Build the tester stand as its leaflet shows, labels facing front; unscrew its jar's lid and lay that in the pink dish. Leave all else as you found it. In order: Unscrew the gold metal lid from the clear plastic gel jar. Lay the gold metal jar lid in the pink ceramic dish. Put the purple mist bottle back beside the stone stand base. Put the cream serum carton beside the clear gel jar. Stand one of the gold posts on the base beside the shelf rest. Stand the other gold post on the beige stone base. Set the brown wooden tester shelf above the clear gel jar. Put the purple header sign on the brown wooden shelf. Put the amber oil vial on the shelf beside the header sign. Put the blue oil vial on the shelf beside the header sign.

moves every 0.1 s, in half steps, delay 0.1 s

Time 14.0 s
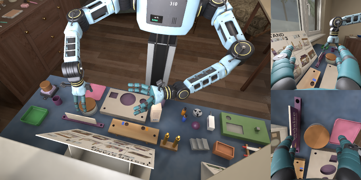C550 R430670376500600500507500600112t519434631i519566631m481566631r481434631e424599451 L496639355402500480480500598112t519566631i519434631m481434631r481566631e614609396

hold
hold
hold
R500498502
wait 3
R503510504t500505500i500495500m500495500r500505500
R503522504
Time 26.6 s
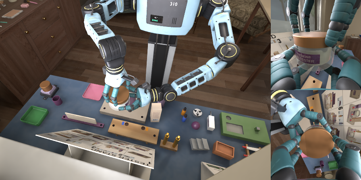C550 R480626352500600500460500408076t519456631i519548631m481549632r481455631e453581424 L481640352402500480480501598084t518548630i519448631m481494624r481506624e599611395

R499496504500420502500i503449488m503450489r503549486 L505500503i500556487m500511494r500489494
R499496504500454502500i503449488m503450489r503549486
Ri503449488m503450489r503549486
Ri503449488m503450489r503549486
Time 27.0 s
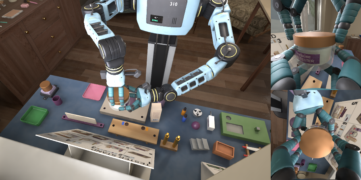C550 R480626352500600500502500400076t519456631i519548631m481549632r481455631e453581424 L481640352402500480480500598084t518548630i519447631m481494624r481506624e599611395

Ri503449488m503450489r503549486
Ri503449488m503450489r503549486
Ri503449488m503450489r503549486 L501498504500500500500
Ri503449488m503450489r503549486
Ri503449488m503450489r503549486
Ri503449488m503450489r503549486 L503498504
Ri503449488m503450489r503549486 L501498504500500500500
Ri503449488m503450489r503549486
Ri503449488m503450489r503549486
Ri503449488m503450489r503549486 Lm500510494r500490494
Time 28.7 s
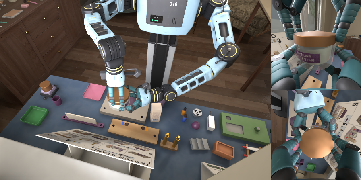C550 R480626352500600500504500400076t519456631i519548631m481549632r481455631e453581424 L481640352402500480480500598091t519551630i519444630m481490624r481510624e599610395

Ri503449487m503450488r503549486 Lt500513501i500492501m500453507r500547507
Ri503449487m503450488r503549486
Ri503449487m503450489r503549486 Lt500500501m500481498r500519498
Ri503449487m504450489r503549486 Lt500498500
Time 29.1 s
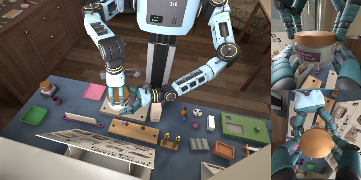C550 R480626352500600500504500400076t519456631i519548631m481549632r481455631e453581424 L481640352402500480480499598112t518567631i519433631m481445633r481555633e599610395

Ri503449488m504450489r503549486 Lt500498500i500502500
Ri503449488m504450489r503549486
Ri504449487m504450488r503549486 Li500502500
Ri504449487m504450489r503549486
R501498504500520500500i504449487m504450489r504549486
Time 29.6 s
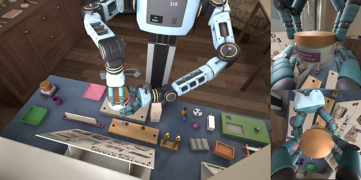C550 R480626352500600500504500400076t519456631i519548631m481549632r481455631e453581424 L481640352402500480480499598112t518564631i519436631m481437631r481563631e599610394

R501498504500550500500i504449487m504450488r504549486 L503498504
R501498504500584500500i504449487m504450488r504549486 L515498505
R501496504500614500500i504449487m504451489r504549486 L532498508
R503496504498632500500i504449487m504451489r504549486 L555498512
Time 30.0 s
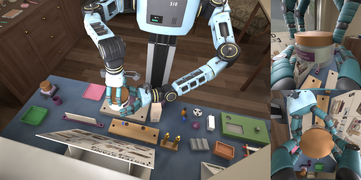C550 R480626352500600501476500403076t519456631i519548631m481549632r481455631e453581423 L482640353402500480480499598112t519564631i519436631m481437631r481563631e599610395

R503496504498640500500i504449487m504451489r504549486 L574498515
R503496504498644500500i504449488m504450489r504549486 L581500517
R501496504498644500500i504449488m504450489r504549486 L576500516
R501496504500646500500i504449487m504450488r504549486 L558500514
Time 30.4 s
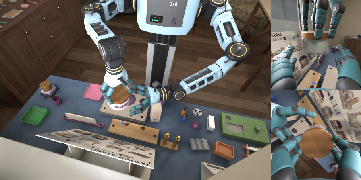C550 R480626352500600500416500445076t519456631i519548631m481549632r481455631e453581424 L493640354402500480480499598112t518564631i519436631m481436631r481564631e609610396

R501498504500646500500i504449487m504451489r504549486 L534498510
R501498504500646500500i504449487m504451489r504549486
R499498504498646500500i504449487m504450488r504549486
R499496504498646500500i504449487m504450488r504549486
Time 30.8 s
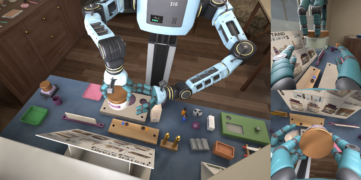C550 R480626352500600500405500530076t519456631i519548631m481549632r481455631e453581423 L498640356402500480480499598112t518564631i519436631m481436631r481564631e616609397

R501496504498646500500i504449487m504451488r504549486
R501496504500644500500i504449487m504451489r504549486
R501496504500644500500i504449487m504451489r504549486
R501496504500646500500i504449488m504450489r504549486
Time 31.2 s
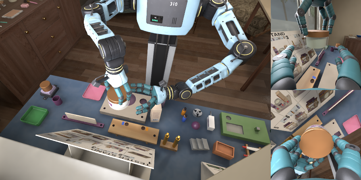C550 R480626352500600500454500589076t519456631i519548631m481549632r481455631e453581424 L498640356402500480480499598112t518564631i519436631m481436631r481564631e616609397

R501498504500646500500i504449488m504451489r504549486
R501498504500646500500i504449488m504451489r504549486
R501498504500646500500i504449487m504450488r504549486
R501496504500646500500i504449487m504450488r504549486
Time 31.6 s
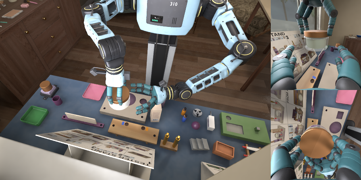C550 R480626352500600500521500598076t519456631i519548631m481549632r481455631e453581424 L498640356402500480480499598112t518564631i519436631m481436631r481564631e616609397

R501496504500646500500i504449487m504450488r504549486
R501496504500646500500i504449487m504451488r504549486
R501498504500646500500i504449487m504451488r504549486
R501498504500646500500i504449488m504451489r504549486
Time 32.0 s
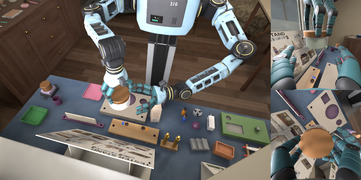C550 R480626352500600500584500554076t519456631i519548631m481549632r481455631e453581423 L498640356402500480480499598112t518564631i519436631m481436631r481564631e616609397

R501498504500646500500i504449488m504451489r504549486
R501496504500638500500i504449488m504450489r504549486
R501496504500624500500i504449487m504450488r504549486
R501496504500594500500i504449487m504451488r504549486
